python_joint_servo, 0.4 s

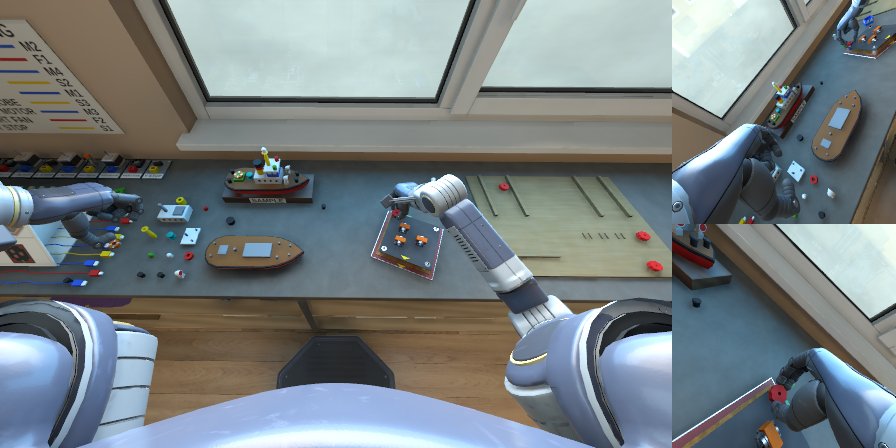R joints 57 41 -80 100 26 -71 27, 515 -187 55, 0 0 -100, 99 12 0, 22, tips 15 29 124, 24 66 125, 6 66 125, -9 41 57, -22 41 52. L joints 102 64 -59 106 92 -94 -31, 344 420 232, 0 -1 -100, -88 48 0, 21, tips 17 -22 107, 17 -72 108, 6 -43 74, -10 -40 66, -21 -39 60. Torso joints 564. Base. Head 0 57. Camera 101 1 632, 54 0 -84, 0 -100 0
right.servo_j([0.993, 0.713, -1.403, 1.752, 0.449, -1.234, 0.465])
right.gripper.move(0.022)
right.move_thumb(0.015, 0.029, 0.124)
right.move_index(0.024, 0.066, 0.125)
right.move_middle(0.006, 0.066, 0.125)
right.move_ring(-0.009, 0.041, 0.057)
right.move_little(-0.022, 0.041, 0.052)
left.servo_j([1.781, 1.116, -1.029, 1.852, 1.599, -1.636, -0.540])
left.gripper.move(0.021)
left.move_thumb(0.017, -0.022, 0.107)
left.move_index(0.017, -0.072, 0.108)
left.move_middle(0.006, -0.043, 0.074)
left.move_ring(-0.010, -0.040, 0.066)
left.move_little(-0.021, -0.039, 0.060)
torso.move(0.564)
base.move(0.000, 0.000, 0.000)
head.move(0.000, 1.000)

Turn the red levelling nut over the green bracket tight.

right.servo_j([0.551, 0.656, -1.172, 1.630, -0.035, -1.761, 1.348])
right.gripper.move(0.007)
right.move_thumb(0.016, 0.038, 0.122)
right.move_index(0.023, 0.062, 0.124)
right.move_middle(0.006, 0.063, 0.124)
right.move_ring(-0.010, 0.042, 0.056)
right.move_little(-0.021, 0.041, 0.051)
left.servo_j([1.779, 1.119, -1.028, 1.852, 1.600, -1.636, -0.537])
left.move_middle(0.006, -0.043, 0.075)
left.move_ring(-0.010, -0.041, 0.067)
left.move_little(-0.021, -0.038, 0.059)
